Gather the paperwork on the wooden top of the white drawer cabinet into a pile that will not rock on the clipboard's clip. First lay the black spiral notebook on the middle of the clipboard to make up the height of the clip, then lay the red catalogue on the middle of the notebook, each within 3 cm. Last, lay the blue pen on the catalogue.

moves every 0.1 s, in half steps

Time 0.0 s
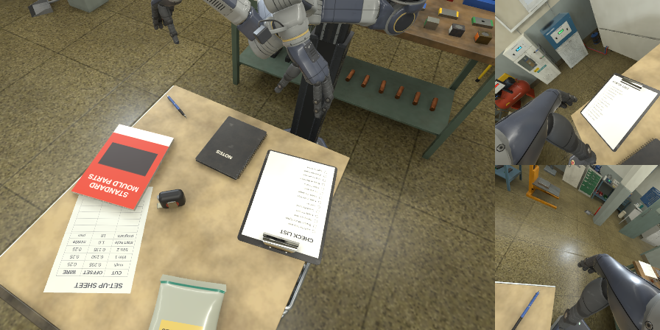C556 R440635465499599488438508578096t515488623i521606624m504606625r487607622l472604602e519631454 L534627384489599498419492558096t515512623i521394624m504394625r487393622l472396602e545613464

R504498501 L504500501
Lm500502500
Li498500500m500519499r500511501l500502501
Li496500500m500544485r500542494l502524507
Li495500500m502555462r502564467l506554496
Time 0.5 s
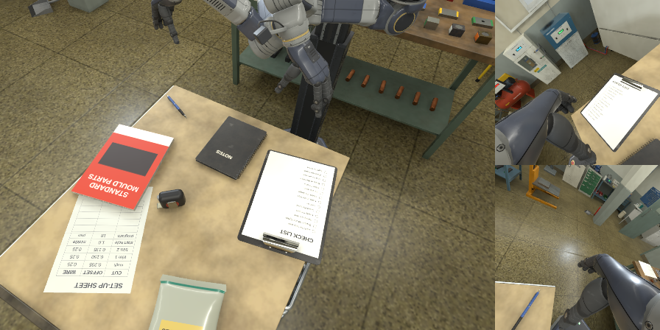C556 R440635465499599488438508578096t515488623i521606624m504606625r487607622l472604602e519631454 L534627384489599498419492558086t515512623i518395624m504427618r487422620l473410608e545613464

Lm502542456r503552448l507561468
Li498500500m502518468r502524456l504538454
Ll502512463
Lm500501494r500500495l500500483
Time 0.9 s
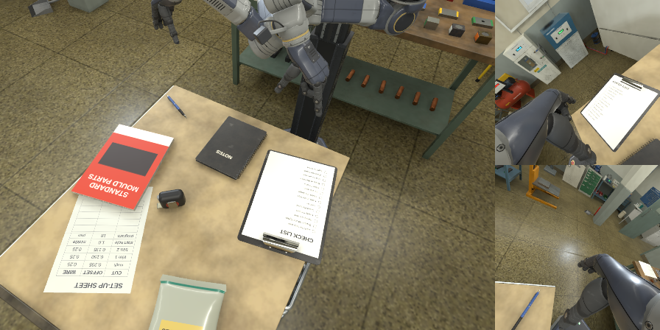C556 R440635465499599488438508578096t515488623i521606624m504606625r487607622l472604602e519631454 L534627384489599498419492558072t515512623i516395624m506456578r490460570l478461563e545613464

Lm500500496r500499495l501500494
Rm500498500 Lr500499496
Ri498500500m500481499r500489501l500498501
Ri496500500m500456485r500458494l502476507
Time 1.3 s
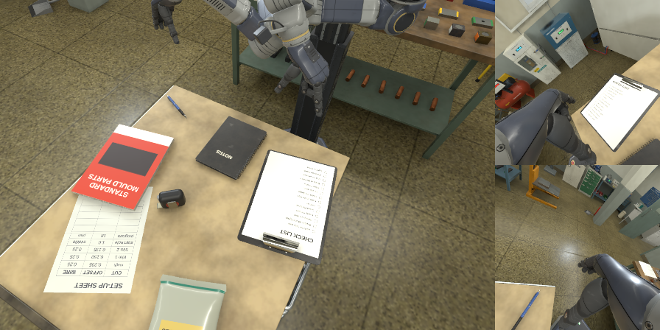C556 R440635465499599488438508578096t515488623i520606624m504594625r487600622l472602603e519631454 L534627384489599498419492558072t515512623i516394624m506456575r490460567l479461559e545613464

Ri495500500m502445462r502436467l506446496
Rm502458456r503449447l507439468
Ri498500500m502482468r502476456l504462454
Rl502488463
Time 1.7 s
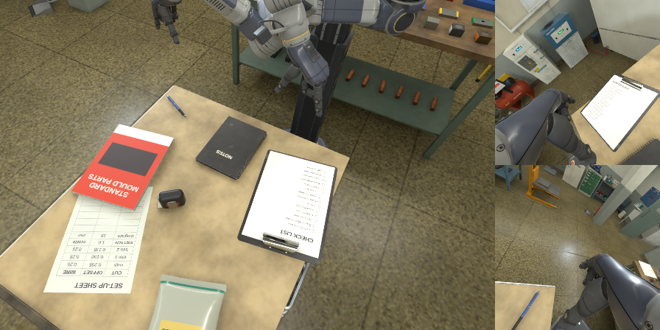C556 R440635465499599488438508578071t515488623i516604624m506544580r490540572l478538570e519631454 L534627384489599498419492558072t515512623i516394624m506456575r490460567l479461559e545613464

Rm500499494l500500483
Rm500500496r500501495l501500494
Rr500500498
R501498498499498502500r500500498
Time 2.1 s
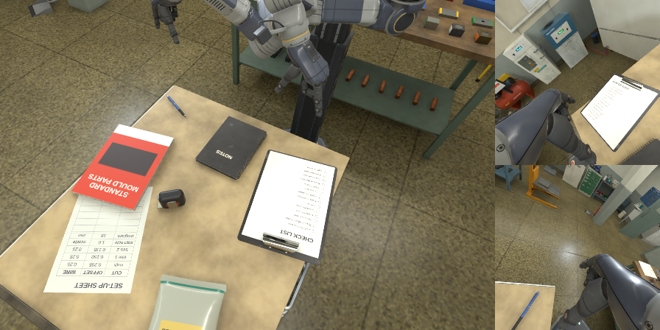C556 R440635465499599488438508578072t515488623i516605624m506544575r490540568l479539560e519631454 L534627384489599498419492558072t515512623i516394624m506456575r490460567l479461559e545613464

R500498492497494503500r500500499
R501498484495490503500e498508501
R498498477493486504500e493514502
R496500472492482506500e499514502
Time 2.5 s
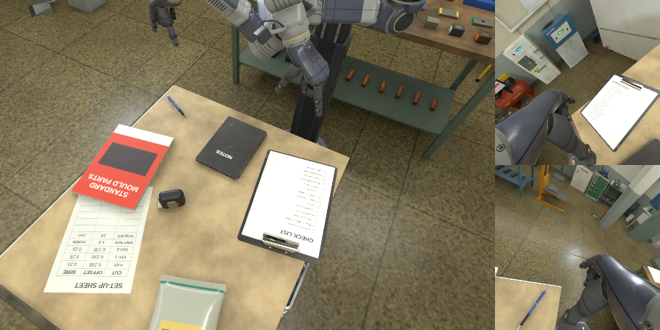C556 R439635461497599484431509572072t515488623i516605624m506544575r490540567l479539559e519632454 L534627384489599498419492558072t515512623i516394624m506456575r490460567l479461559e545613464

R498498464491478508500e499514502
R500494456489474509500e501518502
R500492448488472511500e503522503
R503490438486468513500e499522504
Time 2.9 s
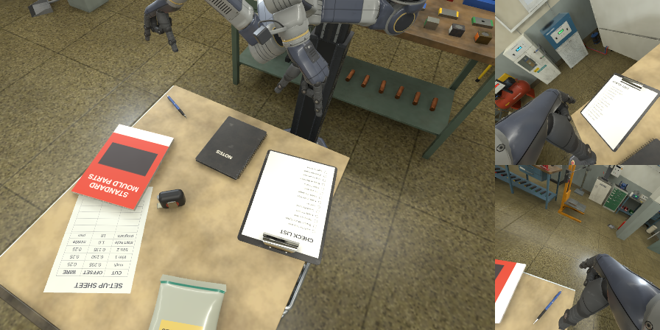C556 R438634449494597476417509555072t515488623i516605624m506544575r490540567l479539559e519636455 L534627384489599498419492558072t515512623i516394624m506456575r490460567l479461559e545613464

R509488432485462515500e503526505
R513484427485458516500e500528506
R521482421484456518500e498530508 L503498503
R530478415484452518500e502534509
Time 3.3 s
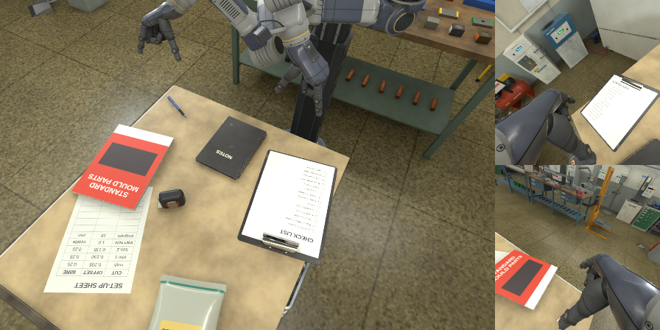C556 R441631432492593463403502525072t515488623i516605624m506544575r490540567l479539559e519642456 L534627384489599498419492558072t515512623i516394624m506456575r490460567l479461559e545613464

R544476411482448520500e504532509
R555476410482444520500e501534511
R565480410485442523500e498540514
R569494418492440529500e492552521
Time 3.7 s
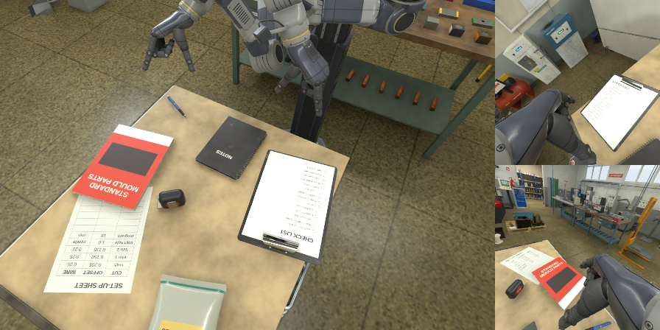C556 R453626411495587451403485483072t515488623i516605624m506544575r490540567l479539559e520650459 L534627384489599498419492558072t515512623i516394624m506456575r490460567l479461559e545613464

R570522430502436536500e482570534
R564540443509436540500e466578545
R550538456512444539500e447564547
R534530468511456534500e435546546
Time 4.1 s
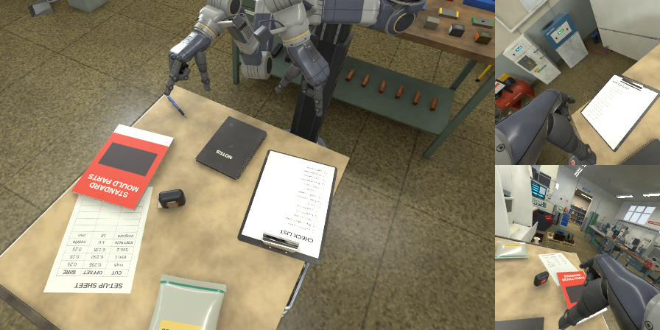C556 R465633400492589454424465446072t515488623i516605624m506544575r490540567l479539559e513664467 L534627384489599498419492558072t515512623i516394624m506456575r490460567l479461559e545613464

R528530475511464528500e431532545
R527530477509466519500e429522544
R526520480504468514500e425510543
R525514484500470508500e423500545
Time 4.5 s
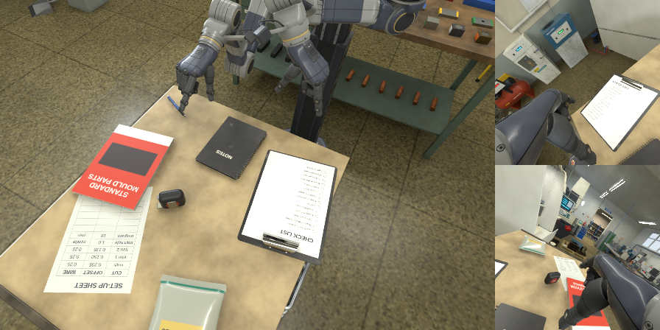C556 R471639394489590457450458425072t515488623i516605624m506544575r490540567l479539559e497669477 L534627384489599498419492558072t515512623i516394624m506456575r490460567l479461559e545613464

R524518490499472502500e424496547
R521530498505474497500e430494549
R519544505508476494500e435492552
R518554511511478491500e438492555
